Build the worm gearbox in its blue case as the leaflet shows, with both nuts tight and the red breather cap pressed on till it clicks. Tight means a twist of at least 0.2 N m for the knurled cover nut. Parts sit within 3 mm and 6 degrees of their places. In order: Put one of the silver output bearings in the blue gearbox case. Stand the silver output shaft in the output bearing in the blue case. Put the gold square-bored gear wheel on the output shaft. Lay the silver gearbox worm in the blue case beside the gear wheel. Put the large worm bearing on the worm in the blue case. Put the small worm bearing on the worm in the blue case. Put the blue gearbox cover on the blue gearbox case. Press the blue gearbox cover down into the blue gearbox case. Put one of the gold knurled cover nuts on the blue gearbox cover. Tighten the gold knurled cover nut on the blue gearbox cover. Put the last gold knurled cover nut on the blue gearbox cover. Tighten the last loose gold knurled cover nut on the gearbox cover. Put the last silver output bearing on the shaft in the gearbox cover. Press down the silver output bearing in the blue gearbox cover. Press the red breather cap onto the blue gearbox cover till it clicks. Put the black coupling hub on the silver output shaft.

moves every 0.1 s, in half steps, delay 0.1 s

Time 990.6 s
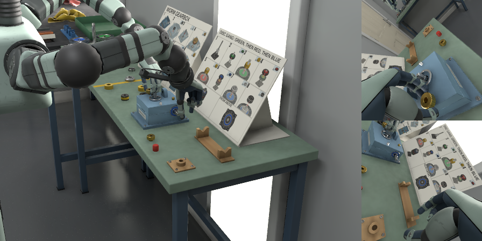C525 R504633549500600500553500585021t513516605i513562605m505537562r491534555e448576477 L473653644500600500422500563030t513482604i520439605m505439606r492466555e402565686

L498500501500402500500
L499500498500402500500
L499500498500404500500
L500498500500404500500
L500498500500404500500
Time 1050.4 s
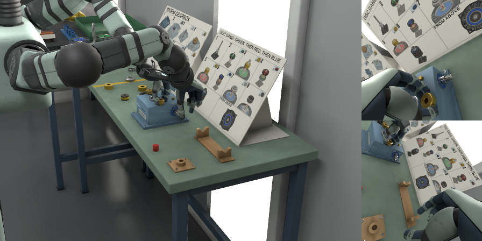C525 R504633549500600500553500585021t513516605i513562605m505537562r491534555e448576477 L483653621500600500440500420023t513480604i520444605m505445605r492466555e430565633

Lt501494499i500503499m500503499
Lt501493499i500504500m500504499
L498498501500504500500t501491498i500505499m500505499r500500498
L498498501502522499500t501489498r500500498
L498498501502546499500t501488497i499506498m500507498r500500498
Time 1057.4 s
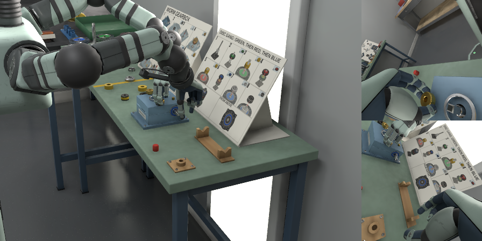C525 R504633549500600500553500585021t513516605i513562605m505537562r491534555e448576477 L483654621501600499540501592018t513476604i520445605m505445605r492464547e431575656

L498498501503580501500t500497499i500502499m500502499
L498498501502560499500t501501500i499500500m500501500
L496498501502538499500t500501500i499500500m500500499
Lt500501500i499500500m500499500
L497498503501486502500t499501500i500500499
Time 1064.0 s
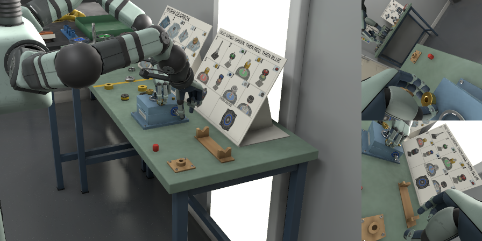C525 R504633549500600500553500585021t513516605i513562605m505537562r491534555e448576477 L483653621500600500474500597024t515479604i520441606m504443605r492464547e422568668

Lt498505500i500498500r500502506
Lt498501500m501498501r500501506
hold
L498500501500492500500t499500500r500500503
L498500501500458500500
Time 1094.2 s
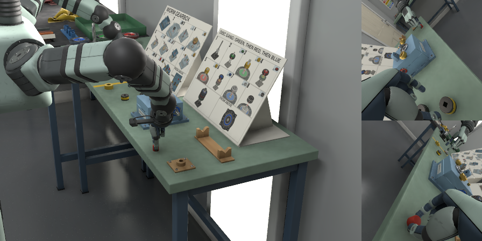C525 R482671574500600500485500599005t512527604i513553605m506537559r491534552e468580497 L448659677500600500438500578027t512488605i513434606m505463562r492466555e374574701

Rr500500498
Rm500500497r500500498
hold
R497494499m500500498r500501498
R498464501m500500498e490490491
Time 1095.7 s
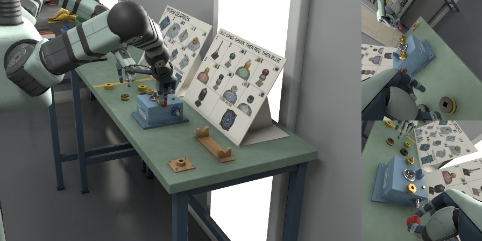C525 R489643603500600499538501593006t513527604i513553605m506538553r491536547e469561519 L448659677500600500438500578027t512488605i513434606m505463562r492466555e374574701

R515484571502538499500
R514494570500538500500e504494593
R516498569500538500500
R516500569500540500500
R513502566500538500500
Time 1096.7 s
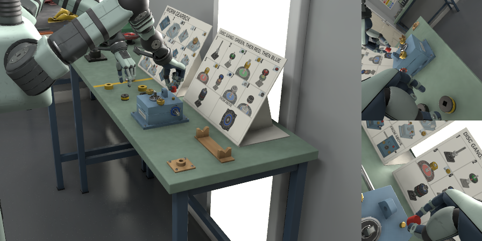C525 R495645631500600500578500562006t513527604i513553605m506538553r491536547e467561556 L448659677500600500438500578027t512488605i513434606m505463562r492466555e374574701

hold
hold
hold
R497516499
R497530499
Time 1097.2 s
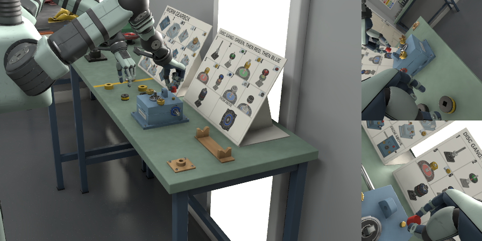C525 R495646631500600500578500563006t513527604i513553605m506538553r491536547e467562556 L448659677500600500438500578027t512488605i513434606m505463562r492466555e374574701

R497526497
R499516496
R499510496
R499508498
hold
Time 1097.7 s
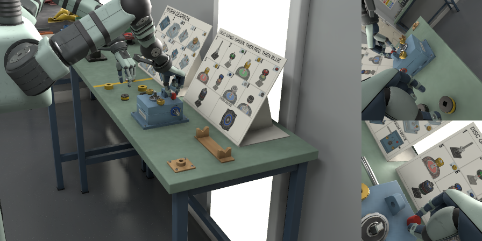C525 R495651631500600500578500563006t513527604i513553605m506538553r491536547e468565558 L448659677500600500438500578027t512488605i513434606m505463562r492466555e374574701

hold
hold
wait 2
R498498494
hold
Rt501514495i503484494
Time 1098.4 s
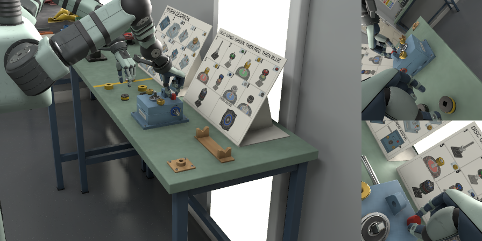C525 R494651631500600500578500563006t513527604i513553605m506538553r491536547e468565558 L448659677500600500438500578027t512488605i513434606m505463562r492466555e374574701

hold
hold
Rt502522491i504477490
Rt503527487i505472485
Rt503529487i505471485
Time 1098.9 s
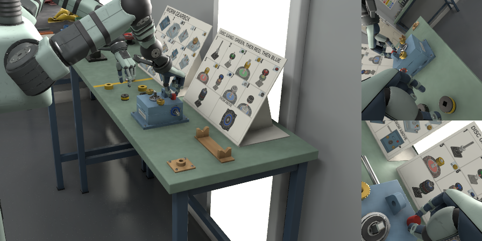C525 R494651631500600500578500563005t512528604i513552605m506538553r491536547e468565558 L448659677500600500438500578027t512488605i513434606m505463562r492466555e374574701

R497500497i506471485
R497502497
R497504497t505528486
R499506496
R499508496
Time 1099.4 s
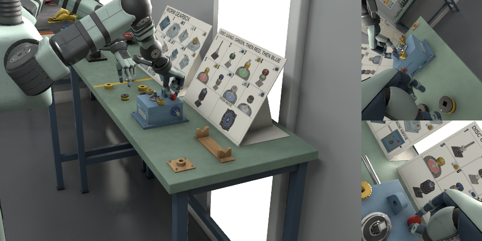C525 R494652631500600500578500563005t511528604i513552605m506538553r491536547e468565558 L448659677500600500438500578027t512488605i513434606m505463562r492466555e374574701

R499510496
R499514496
R499514496
hold
R499512496
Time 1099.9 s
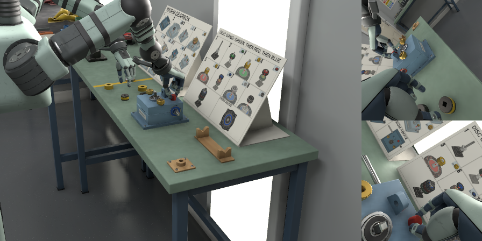C525 R494653631501600501578499563005t511528603i513552605m506538553r491536547e469566558 L448659677500600500438500578027t512488605i513434606m505463562r492466555e374574701

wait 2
R499506496t503515495i503484494
R498500494t500501500i500499500
R499498496t500499500i500501500
R499496496
Rt500500499i500500499
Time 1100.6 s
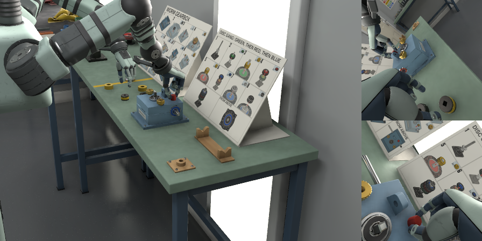C525 R494652631500600500578500563008t511525604i513554605m506538553r491536547e468565558 L448659677500600500438500578027t512488605i513434606m505463562r492466555e374574701

Rt500499500i500501500
Rt500495500i500504500
Rt501494500i500506500m500499504r500499504
Rt502495500m500500505
Rt502498501i500501501m500500505r500499504
R499492496m500500505r500499505
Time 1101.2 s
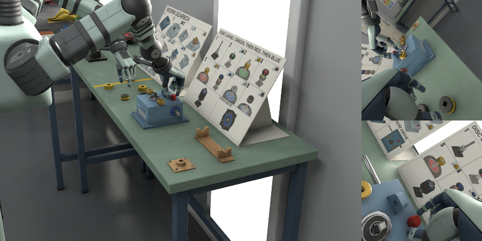C525 R494652631500600500578500563016t512520604i513560605m506537557r491535550e468565558 L448659677500600500438500578027t512488605i513434606m505463562r492466555e374574701

R499464496i500499500
R496438491m500499504
R490440457500494500500m499500502e498468445
R481458417500486500500r500500501
R477470397501484502500
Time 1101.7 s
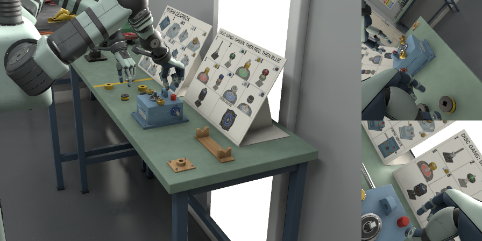C525 R493641625500600500576500565016t513520605i513559605m505537562r491534555e467557546 L448659678500600500438500578027t512488605i513434606m505463562r492466555e374574701

R477478397500484500500
R479482414500486500500
R483486434500488500500
R490492463
R495498487
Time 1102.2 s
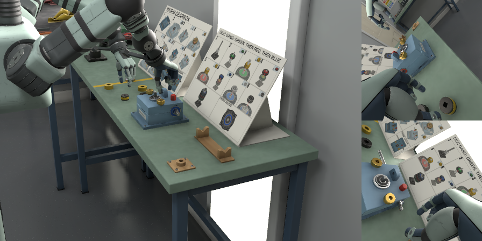C525 R488636603501600501567499574016t513520605i513559605m505537562r491534555e465555523 L448659677500600500438500578027t512488605i513434606m505463562r492466555e374574701

hold
hold
L497506497500510500500
L494512496500522500500
L495518498500530500500
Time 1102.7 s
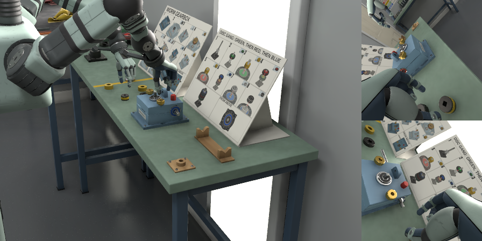C525 R487636603500600500567500574016t513520605i513559605m505537562r491534555e465555523 L448660677500600500442500581027t512488605i513434606m505463562r492466555e376574701

L495522498500534500500
L495522498502534499500
L497520497502530499500
L494520496500522500500
L494520496500514500500
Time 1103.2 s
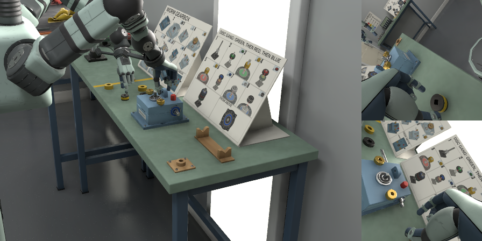C525 R488636603500600500567500574016t513520605i513559605m505537562r491534555e465555523 L447666677500600500468500595027t512488605i513434606m505463562r492466555e386575699

L497524499500508500500
L497528499
L499518498
hold
hold
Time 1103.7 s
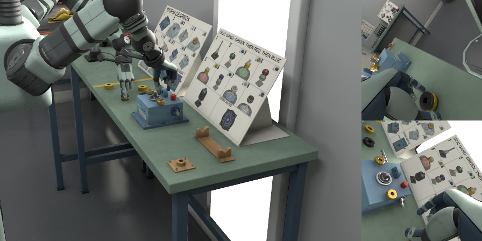C525 R488636603500600500567500574016t513520605i513559605m505537562r491534555e465555523 L447672677500600500473500596027t512488605i513434606m505463562r492466555e389577699

Lt500497500i500502500
Lt500493500i500505500
Lt500490500i500509500
Lt500490500i500508500
Lt500495500i500506500
Lt500498499i500504499
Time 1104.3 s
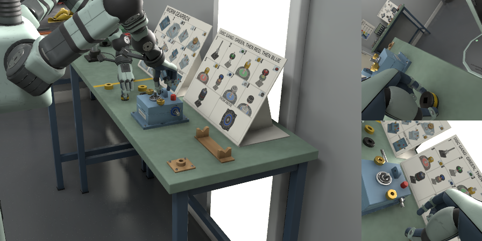C525 R488636602500600500567500574016t513520605i513559605m505537562r491534555e465555523 L447671677500600500473500596015t512480605i513440606m505463562r492466555e389577699

Lt501493498i501509498m500500499r500500499
Lt501487496i502514496m500500497r500500497
Lt501486496i502514496
Lt501485496i502515496m500500497
Lm500500497r500500498
Lr500500498
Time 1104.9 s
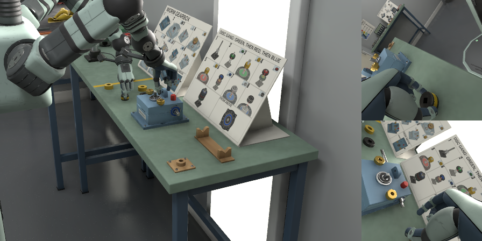C525 R488636603500600500567500574016t513520605i513559605m505537562r491534555e465555523 L447672677500600500472500596014t512479604i513442605m505463558r492466552e389577699

Lm500500497r500500498
L499492498
L499464498m500500498r500500498
L502432493500498500500
L516416470502486499500m500499498r500499498e476466494
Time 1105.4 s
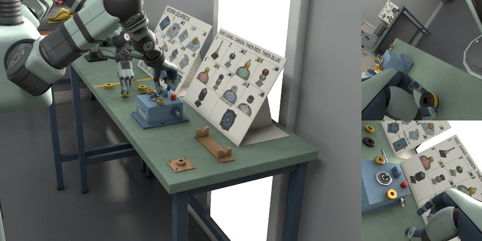C525 R488636603500600500567500574016t513520605i513559605m505537562r491534555e465555523 L447664677500600500472500596014t512479604i513442605m505463555r492466549e386573698

L531418447500476500500e483478496
L543426434500468500500
L549432427501464502500
L551440422500464500500t502485496r500499499
L553450421500464500500
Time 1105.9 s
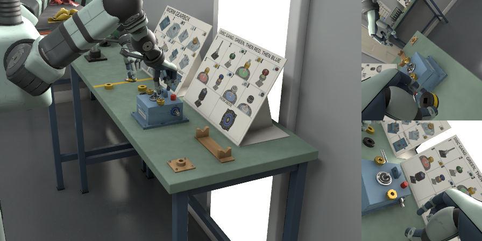C525 R488636603500600500567500574016t513520605i513559605m505537562r491534555e465555523 L459645660500600501446499584014t512479604i513442605m505462553r492465548e385566695

L553466421498462501500
L550482420498462501500
L551492422499462498500
L550496425499462498500
L541496435500468500500
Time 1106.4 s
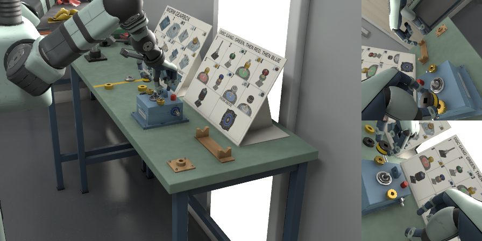C525 R488636602500600500567500574016t513520605i513559605m505537562r491534555e465555523 L473640639499600500420499560014t513479604i513442605m505462553r492464547e399561685

L531496447500476500500e546496463
L516496470499486498500
hold
hold
hold
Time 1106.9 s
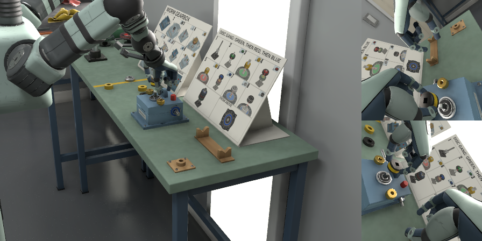C525 R488636602500600500567500574016t513520605i513559605m505537562r491534555e465555523 L478640632500600500413500550014t513479604i513442605m505462553r492464547e405560680

hold
hold
L499518498500502500500
L499534498500506500500
L498530501
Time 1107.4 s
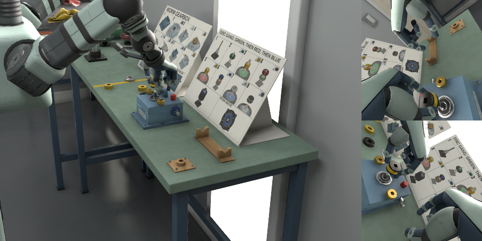C525 R488636602500600500567500574016t513520605i513559605m505537562r491534555e465555523 L478644632500600500414500552014t513479604i513442605m505462553r492464547e407562681

L498518501
L497510499500502500500
L497508499
L497506499
L497506499
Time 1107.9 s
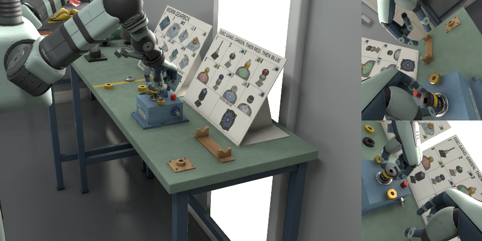C525 R488636602500600500567500574016t513520605i513559605m505537562r491534555e465555523 L478648632500600500415500553014t513479604i513442605m505462553r492464547e408564681

L497504499
hold
hold
hold
L498504501
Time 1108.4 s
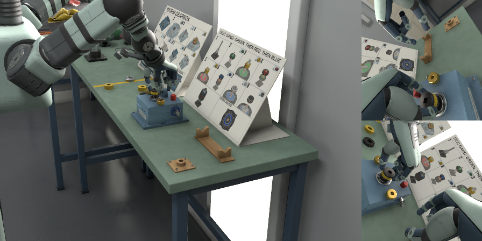C525 R488636602500600500567500574016t513520605i513559605m505537562r491534555e465555523 L478648632500600500415500553014t513479604i513442605m505462553r492464547e408564681

L498510501
L497512499
L497508499t501489497i501511497
L497504499t500496499i500504499
Lt500501500i500499500
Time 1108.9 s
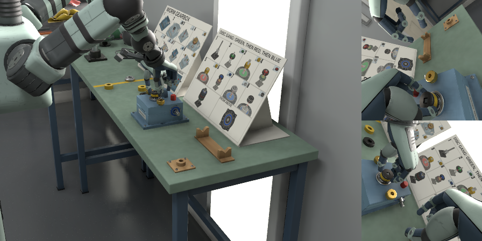C525 R488636602500600500567500574016t513520605i513559605m505537562r491534555e465555523 L478651632500600500415500553015t513480604i513442605m505462553r492464547e409566681

L498502501
Lt500501500i500499500
hold
Lt500503500i500497500
Lt500506500i500494500m500501503r500501502
Lm500501506r500501504
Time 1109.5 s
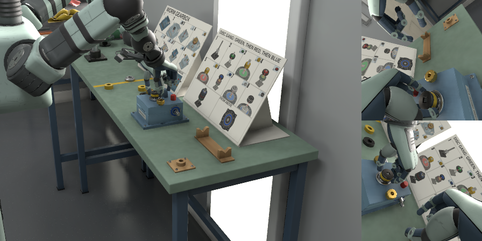C525 R488636602500600500567500574016t513520605i513559605m505537562r491534555e465555523 L478651632500600500415500553021t513484604i513437605m505463554r492464547e409566681

Li500497500m500501506r500501504
Lm500500505r500501505
Lm500500504r500501504
Lr500501504
Lr500500502
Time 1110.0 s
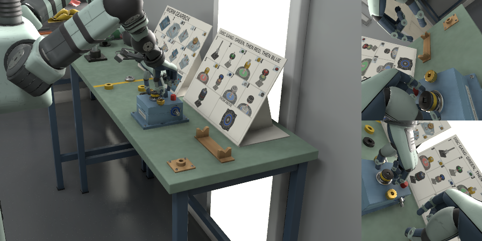C525 R488636602500600500567500574016t513520605i513559605m505537562r491534555e465555523 L478651632500600500415500553026t513487604i513434605m505464562r492467555e409566681

hold
hold
L491472506t500503500i500497500
L480448514500498500500t500507500i500493500
L455448533502496499500t500510500i500490500
L434460551502494499500t500511500i500489500e422486543
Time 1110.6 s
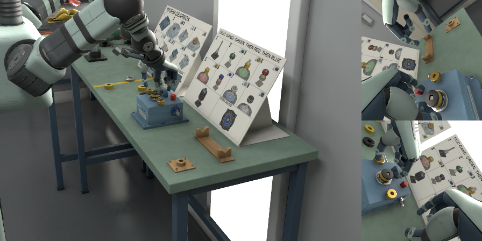C525 R488636602500600500567500574016t513520605i513559605m505537562r491534555e465555523 L474643636500600500414500552035t512493604i513428606m505464562r492466555e402561684

L425468561500494500500t500511500i500489500
L423470562498494501500t500508500
L425470560500494500500
L429472556500494500500
L441476547501494502500
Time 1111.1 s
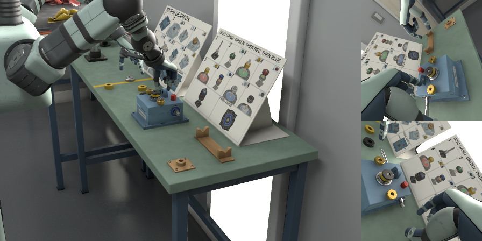C525 R488636603500600500567500574016t513520605i513559605m505537562r491534555e465555523 L454635652501600500412501547052t512505604i513417606m505464562r492466555e375562695

L454480535
L475488518
L491496506
L499500498500498500500
hold
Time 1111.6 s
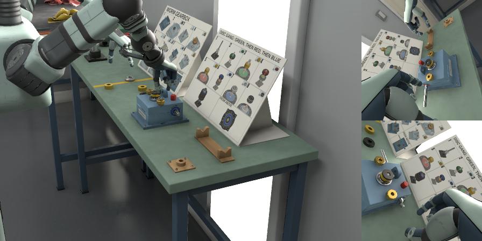C525 R488636602500600500567500574016t513520605i513559605m505537562r491534555e465555523 L448633657500600500411500545052t512505604i513417606m505464562r492466555e366564697

hold
hold
hold
hold
hold
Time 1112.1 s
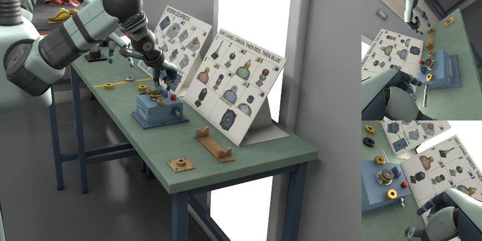C525 R488636602500600500567500574016t513520605i513559605m505537562r491534555e465555523 L448633657500600500410500545052t512505604i513417606m505464562r492466555e366564697

L499498498
hold
hold
hold
hold
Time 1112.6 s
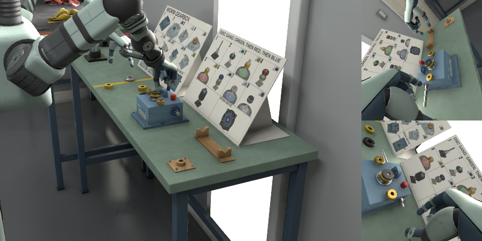C525 R488636602500600500567500574016t513520605i513559605m505537562r491534555e465555523 L448633657500600500410500545052t512505604i513417606m505464562r492466555e366564697

done
